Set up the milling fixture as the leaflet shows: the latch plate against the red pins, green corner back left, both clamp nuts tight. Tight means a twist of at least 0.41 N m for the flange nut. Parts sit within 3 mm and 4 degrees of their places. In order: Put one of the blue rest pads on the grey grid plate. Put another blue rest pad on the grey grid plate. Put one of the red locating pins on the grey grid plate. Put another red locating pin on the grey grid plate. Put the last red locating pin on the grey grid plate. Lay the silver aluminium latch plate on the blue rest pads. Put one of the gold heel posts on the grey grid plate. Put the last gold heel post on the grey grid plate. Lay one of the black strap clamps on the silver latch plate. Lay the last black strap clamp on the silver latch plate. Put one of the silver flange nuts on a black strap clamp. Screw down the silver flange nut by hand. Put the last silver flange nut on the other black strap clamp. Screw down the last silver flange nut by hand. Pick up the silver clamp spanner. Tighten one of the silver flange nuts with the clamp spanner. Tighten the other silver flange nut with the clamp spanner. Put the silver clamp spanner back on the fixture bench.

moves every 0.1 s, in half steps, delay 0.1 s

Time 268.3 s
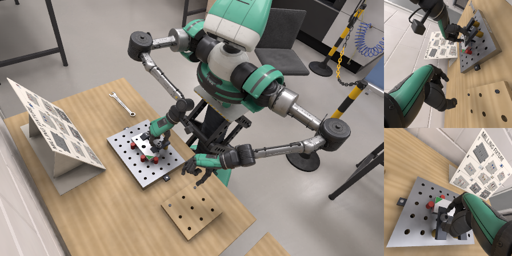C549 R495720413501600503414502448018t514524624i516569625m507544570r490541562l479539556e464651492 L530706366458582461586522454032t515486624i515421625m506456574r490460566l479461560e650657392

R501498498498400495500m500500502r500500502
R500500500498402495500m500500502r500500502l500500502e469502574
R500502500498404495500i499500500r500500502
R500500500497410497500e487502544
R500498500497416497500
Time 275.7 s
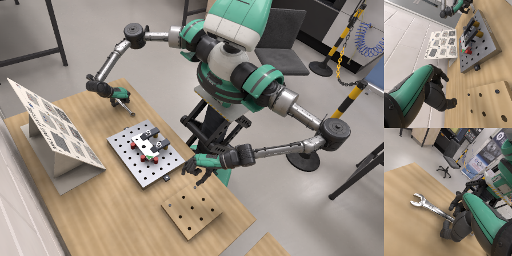C549 R442741489510599508575488565017t517525607i517569608m507544574r490540566l479539559e455670535 L530706366458582461586522454032t515486624i515421625m506456574r490460566l479461560e650657392

R500514500
hold
hold
Rt500499501
hold
Rt500502501i500497500
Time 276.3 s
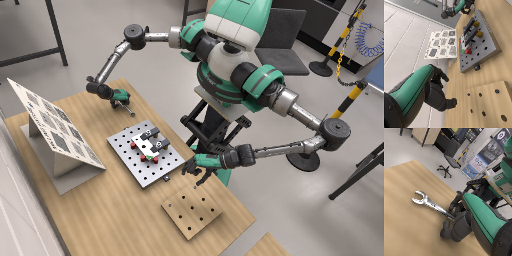C549 R442744489509599508575488565017t517525606i517569608m507544574r490540566l479539559e455671535 L530706366458582461586522454032t515486624i515421625m506456574r490460566l479461560e650657392

Rt501504501i501495500
hold
Ri501495500
Rt500502500i500495500
Rt500502500i499500500
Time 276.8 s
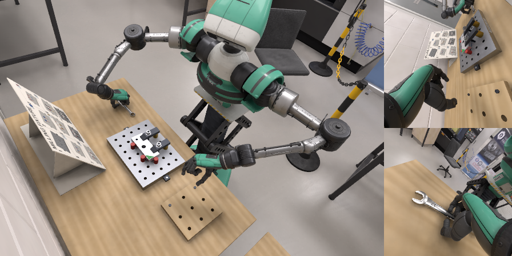C549 R442744489509599508575488565010t517529606i518564608m507544574r490540566l479539559e455671535 L530706365458582461586522454032t515486624i515421625m506456574r490460566l479461560e650657392

Rt500503500
R502504501t501503501i500502500
Rt501503501
Rt500503501
Rt500503501
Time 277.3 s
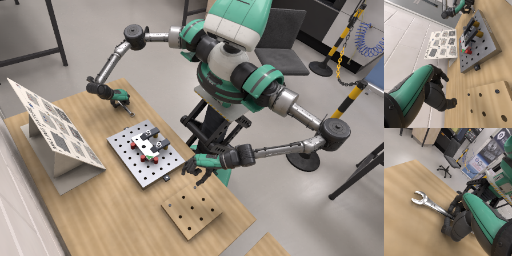C549 R442744489509599508575488565006t518533606i518564608m507544574r490540566l479539559e455672535 L530706365458582461586522454032t515486624i515421625m506456574r490460566l479461560e650657392

hold
Rt500499499i500498499r500500499
Rt501501498i501496498m500500497r500500497l500500498
Ri501495498
Ri500497499m500500497r500500497l500500497
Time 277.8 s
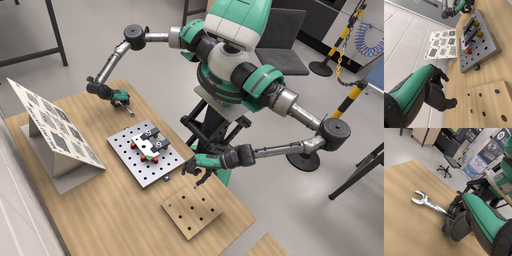C549 R442744489509599508575488565004t518534605i518562607m507544571r490540564l479540558e455672535 L530706366458582461586522454032t515486624i515421625m506456574r490460566l479461560e650657392

Rt500502500m500500497r500500497
Rm500500497r500500497l500500498
Rm500500497r500500497l500501498
Ri500497500m500500497r500501498l500501498
hold
R500502500
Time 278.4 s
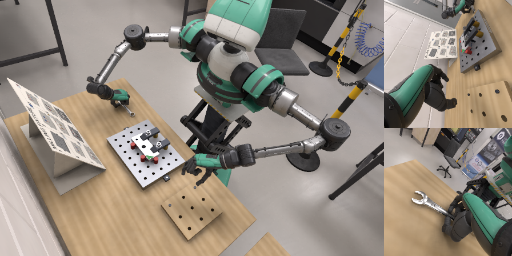C549 R442744489509599508575488565004t518534605i518562607m507544567r490540560l478540554e455672535 L530706366458582461586522454032t515486624i515421625m506456574r490460566l479461560e650657392

Rr500501499l500500499
R500504500
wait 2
R500502500
R500500500
R500498500
R500494500
R500486500
R500482500500502500500t500503499i501496498
R500480500t500504499m500500499r500501499l501501499
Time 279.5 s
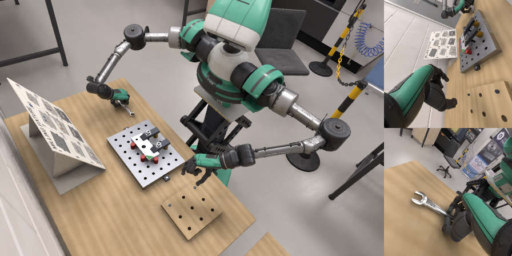C549 R442742489510599508575488565004t518534605i518561608m507544566r490542559l478541553e455671536 L530706366458582461586522454032t515486624i515421625m506456574r490460566l479461560e650657392

R499478502i501496498m500501498r500501498
R499480502l500501498
R500484500m500501498r499501498
R500490500
hold
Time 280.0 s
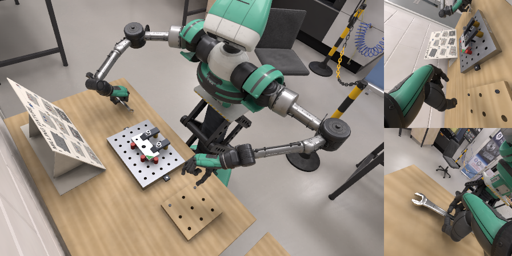C549 R442738490510599508575488565004t518534606i518561608m507545564r490543557l478542551e455670537 L530706366458582461586522454032t515486624i515421625m506456574r490460566l479461560e650657392

hold
hold
R505478494
R514460484e498480499
R534450463e495470487
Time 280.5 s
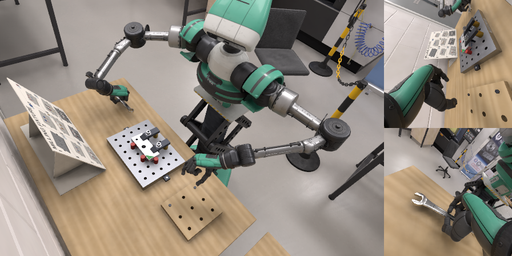C549 R443735489510599508575488565004t518534606i518561608m507545563r489543556l478542551e455668537 L530706366458582461586522454032t515486624i515421625m506456574r490460566l479461560e650657392

R554452443500502500500e494470469
R565454428e496476456
R567454425500504500500e497470448
R567458425e500474447
R569456426501504498500e502482446
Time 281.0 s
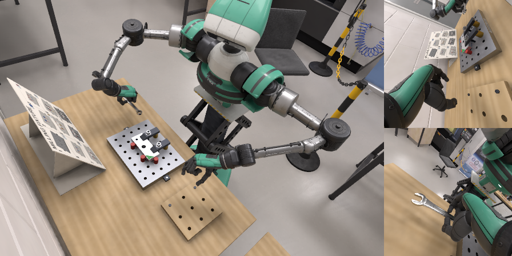C549 R458723472509599508577488563004t518534606i518561608m507545563r489543556l478542551e454660525 L530706365458582461586522454032t515486624i515421625m506456574r490460566l479461560e650657392

R569456426e505488441
R567456425500504500500e508486438
R567456425e512486440
R569456426498504499500e515484437
R569456426
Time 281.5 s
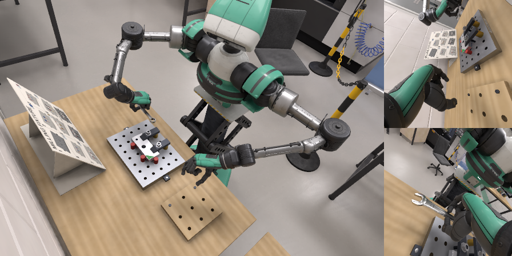C549 R474712454509599508578488561004t518534606i518561608m507545563r489543556l478542551e456657512 L530706366458582461586522454032t515486624i515421625m506456574r490460566l479461560e650657392

R567456425500504500500
R565462428e529488430
R561470433498502499500e531488435
R548486447498502499500e527494449
R533502465
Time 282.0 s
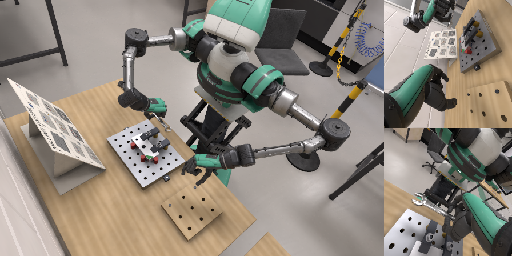C549 R493702432510599508580487559004t518534606i518561608m507545563r489543556l478542551e465653491 L530706365458582461586522454032t515486624i515421625m506456574r490460566l479461560e650657392

R518518480
R509528489
R503534497
R500536500
R500534500
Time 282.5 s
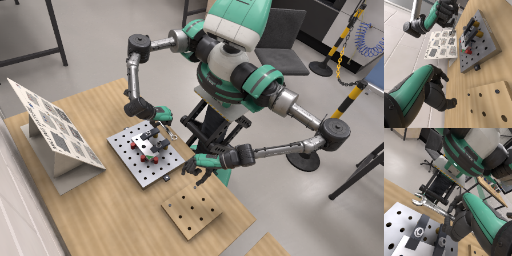C549 R497708428510599508580487559004t518534606i518561608m507545563r489543556l478542551e466658488 L530706366458582461586522454032t515486624i515421625m506456574r490460566l479461560e650657392

R500534500e501510498
R500534500e502510496
R500534500e502514496
R502534501e502516501
R502536501e503516499
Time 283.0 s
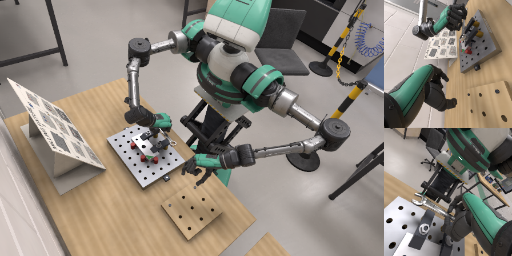C549 R497718428510599508580488559004t518534606i518561608m507545563r489543556l478542551e467662487 L530706365458582461586522454032t515486624i515421625m506456574r490460566l479461560e650657392

R500534500e503516499
R499532502500502500500e501514498
R500518500
R500504500
R500498500
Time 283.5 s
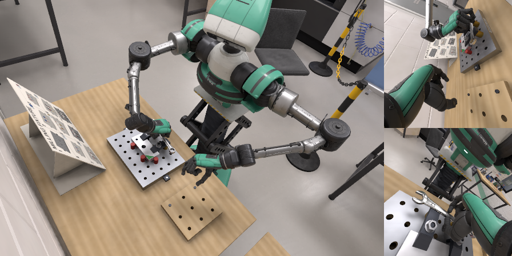C549 R497726428510599508581487558004t518534606i518561608m507545563r489543556l478542551e467664487 L530706365458582461586522454032t515486624i515421625m506456574r490460566l479461560e650657392

hold
hold
R500500500498500499500t500502499i500498499
R500500500495500498500t499500500i500499500
R499500502487500494500t500499500i500501500
R501502503480502491500t500498500i500502500
